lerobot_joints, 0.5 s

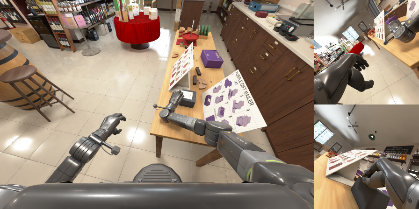R joints 46 10 -85 55 -45 -87 116, 620 -157 886, 74 -45 -50, 43 -25 87, 0, tips 15 41 125, 21 52 126, 4 54 124, -12 54 122, -28 49 109. L joints -24 36 -9 140 6 -46 24, 340 200 932, 41 -11 -91, -88 23 -42, 45, tips 15 -17 124, 21 -77 126, 4 -77 125, -13 -77 122, -28 -79 109. Torso joints 379. Base. Head 0 52. Camera 67 2 1464, 62 0 -78, 0 -100 0
{"right_j1.pos": 46.2, "right_j2.pos": 9.7, "right_j3.pos": -85.0, "right_j4.pos": 55.4, "right_j5.pos": -45.4, "right_j6.pos": -87.1, "right_j7.pos": 115.9, "right_grip.pos": 0, "right_thumb_x.pos": 15.0, "right_thumb_y.pos": 41.1, "right_thumb_z.pos": 124.5, "right_index_x.pos": 20.9, "right_index_y.pos": 51.7, "right_index_z.pos": 126.0, "right_middle_x.pos": 4.1, "right_middle_y.pos": 53.9, "right_middle_z.pos": 124.3, "right_ring_x.pos": -12.3, "right_ring_y.pos": 53.6, "right_ring_z.pos": 121.9, "right_little_x.pos": -27.8, "right_little_y.pos": 49.2, "right_little_z.pos": 109.5, "left_j1.pos": -24.3, "left_j2.pos": 35.7, "left_j3.pos": -8.7, "left_j4.pos": 139.7, "left_j5.pos": 6.4, "left_j6.pos": -45.8, "left_j7.pos": 24.4, "left_grip.pos": 46, "left_thumb_x.pos": 15.0, "left_thumb_y.pos": -17.1, "left_thumb_z.pos": 124.0, "left_index_x.pos": 20.9, "left_index_y.pos": -76.9, "left_index_z.pos": 125.5, "left_middle_x.pos": 3.9, "left_middle_y.pos": -76.7, "left_middle_z.pos": 125.3, "left_ring_x.pos": -12.6, "left_ring_y.pos": -77.1, "left_ring_z.pos": 121.8, "left_little_x.pos": -27.7, "left_little_y.pos": -79.1, "left_little_z.pos": 109.2, "t1.pos": 378.6, "forward.pos": 0.0, "left.pos": 0.0, "turn_left.pos": 0.0, "pan.pos": 0.0, "tilt.pos": 51.6}

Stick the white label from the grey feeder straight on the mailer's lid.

{"right_j1.pos": 48.8, "right_j2.pos": 14.1, "right_j3.pos": -82.5, "right_j4.pos": 66.5, "right_j5.pos": -44.0, "right_j6.pos": -89.2, "right_j7.pos": 108.2, "right_grip.pos": 0, "right_thumb_x.pos": 16.1, "right_thumb_y.pos": 53.1, "right_thumb_z.pos": 120.4, "right_index_x.pos": 20.2, "right_index_y.pos": 44.1, "right_index_z.pos": 123.1, "right_middle_x.pos": 4.2, "right_middle_y.pos": 52.6, "right_middle_z.pos": 123.6, "right_ring_x.pos": -12.7, "right_ring_y.pos": 51.6, "right_ring_z.pos": 121.2, "right_little_x.pos": -27.7, "right_little_y.pos": 49.2, "right_little_z.pos": 109.5, "left_j1.pos": -24.3, "left_j2.pos": 35.7, "left_j3.pos": -8.7, "left_j4.pos": 139.7, "left_j5.pos": 6.4, "left_j6.pos": -45.8, "left_j7.pos": 24.4, "left_grip.pos": 46, "left_thumb_x.pos": 14.9, "left_thumb_y.pos": -17.3, "left_thumb_z.pos": 124.0, "left_index_x.pos": 20.9, "left_index_y.pos": -76.7, "left_index_z.pos": 125.5, "left_middle_x.pos": 3.7, "left_middle_y.pos": -77.0, "left_middle_z.pos": 125.5, "left_ring_x.pos": -12.6, "left_ring_y.pos": -77.0, "left_ring_z.pos": 121.8, "left_little_x.pos": -28.6, "left_little_y.pos": -79.8, "left_little_z.pos": 109.1, "t1.pos": 378.6, "forward.pos": 0.0, "left.pos": 0.1, "turn_left.pos": 0.0, "pan.pos": 0.0, "tilt.pos": 51.5}
